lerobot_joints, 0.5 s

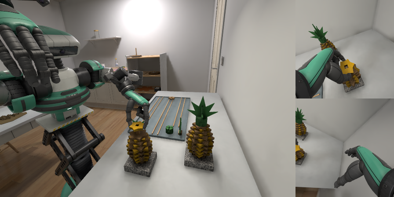R joints 120 48 -69 83 -101 99 -147, 548 -248 429, 0 0 -100, 100 0 0, 96, tips 15 -12 123, 21 106 124, 4 106 125, -13 107 122, -28 104 102. L joints 87 29 -72 99 48 -79 91, 585 -5 193, 12 -38 -91, -96 -27 -2, 27, tips 15 -17 124, 15 -74 125, 6 -45 62, -10 -42 56, -22 -42 51. Torso joints 252. Base. Camera 887 -351 468, -54 76 -35, 83 56 -7
{"right_j1.pos": 119.5, "right_j2.pos": 47.5, "right_j3.pos": -69.3, "right_j4.pos": 83.5, "right_j5.pos": -100.8, "right_j6.pos": 98.6, "right_j7.pos": -146.6, "right_grip.pos": 100, "right_thumb_x.pos": 15.0, "right_thumb_y.pos": -12.0, "right_thumb_z.pos": 123.1, "right_index_x.pos": 21.1, "right_index_y.pos": 105.6, "right_index_z.pos": 124.2, "right_middle_x.pos": 4.0, "right_middle_y.pos": 106.3, "right_middle_z.pos": 125.3, "right_ring_x.pos": -12.5, "right_ring_y.pos": 106.7, "right_ring_z.pos": 121.6, "right_little_x.pos": -28.1, "right_little_y.pos": 104.4, "right_little_z.pos": 102.2, "left_j1.pos": 87.5, "left_j2.pos": 29.2, "left_j3.pos": -72.3, "left_j4.pos": 99.2, "left_j5.pos": 48.1, "left_j6.pos": -78.5, "left_j7.pos": 90.7, "left_grip.pos": 28, "left_thumb_x.pos": 14.9, "left_thumb_y.pos": -17.4, "left_thumb_z.pos": 124.1, "left_index_x.pos": 14.9, "left_index_y.pos": -74.1, "left_index_z.pos": 125.5, "left_middle_x.pos": 6.3, "left_middle_y.pos": -44.7, "left_middle_z.pos": 62.3, "left_ring_x.pos": -9.8, "left_ring_y.pos": -42.3, "left_ring_z.pos": 56.1, "left_little_x.pos": -22.0, "left_little_y.pos": -41.6, "left_little_z.pos": 51.1, "t1.pos": 252.0, "forward.pos": 0.0, "left.pos": 0.0, "turn_left.pos": 0.0}

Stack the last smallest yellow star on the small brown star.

{"right_j1.pos": 119.5, "right_j2.pos": 47.6, "right_j3.pos": -69.3, "right_j4.pos": 83.5, "right_j5.pos": -100.8, "right_j6.pos": 98.7, "right_j7.pos": -146.6, "right_grip.pos": 100, "right_thumb_x.pos": 14.9, "right_thumb_y.pos": -12.0, "right_thumb_z.pos": 123.1, "right_index_x.pos": 21.1, "right_index_y.pos": 105.6, "right_index_z.pos": 124.3, "right_middle_x.pos": 3.9, "right_middle_y.pos": 106.3, "right_middle_z.pos": 125.3, "right_ring_x.pos": -12.6, "right_ring_y.pos": 106.7, "right_ring_z.pos": 121.6, "right_little_x.pos": -28.2, "right_little_y.pos": 104.3, "right_little_z.pos": 102.2, "left_j1.pos": 85.1, "left_j2.pos": 29.7, "left_j3.pos": -73.3, "left_j4.pos": 99.8, "left_j5.pos": 45.7, "left_j6.pos": -76.8, "left_j7.pos": 91.6, "left_grip.pos": 13, "left_thumb_x.pos": 15.4, "left_thumb_y.pos": -23.5, "left_thumb_z.pos": 123.6, "left_index_x.pos": 15.4, "left_index_y.pos": -68.2, "left_index_z.pos": 124.5, "left_middle_x.pos": 6.3, "left_middle_y.pos": -44.7, "left_middle_z.pos": 62.2, "left_ring_x.pos": -9.9, "left_ring_y.pos": -41.8, "left_ring_z.pos": 56.5, "left_little_x.pos": -21.7, "left_little_y.pos": -41.6, "left_little_z.pos": 51.1, "t1.pos": 252.0, "forward.pos": 0.0, "left.pos": 0.1, "turn_left.pos": 0.0}
